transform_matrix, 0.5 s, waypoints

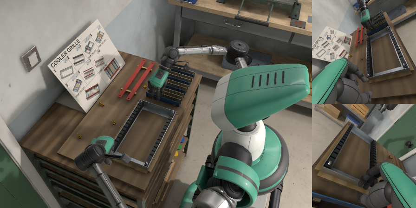R 473 -193 84, 2 8 -100, 19 98 8, 13, tips 15 33 125, 24 61 126, 6 62 126, -10 40 66, -21 39 59. L 471 257 200, 0 -6 -100, -33 94 -6, 12, tips 15 -28 124, 15 -66 126, 7 -44 74, -10 -40 66, -21 -39 60. Base. Camera 121 662 1080, 26 -60 -75, -91 -40 1
right matrix: -0.981 0.192 0.024 0.473 0.193 0.978 0.078 -0.193 -0.008 0.081 -0.997 0.084; gripper: 0.013; thumb: 0.015 0.033 0.125; index: 0.024 0.061 0.126; middle: 0.006 0.062 0.126; ring: -0.010 0.040 0.066; little: -0.021 0.039 0.059
left matrix: -0.943 -0.332 0.002 0.471 -0.332 0.942 -0.059 0.257 0.017 -0.056 -0.998 0.200; gripper: 0.012; thumb: 0.015 -0.028 0.124; index: 0.015 -0.066 0.126; middle: 0.007 -0.044 0.074; ring: -0.010 -0.040 0.066; little: -0.021 -0.039 0.060
base: 0.000 0.000 0.000

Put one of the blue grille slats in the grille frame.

right matrix: -1.000 -0.006 -0.004 0.462 -0.006 0.996 0.091 -0.220 0.003 0.091 -0.996 0.079; gripper: 0.008; thumb: 0.015 0.035 0.125; index: 0.024 0.059 0.126; middle: 0.006 0.058 0.125; ring: -0.011 0.040 0.066; little: -0.021 0.039 0.060
left matrix: -0.943 -0.332 0.002 0.471 -0.331 0.942 -0.058 0.257 0.017 -0.056 -0.998 0.200; thumb: 0.015 -0.027 0.124; index: 0.015 -0.066 0.125; ring: -0.010 -0.041 0.066
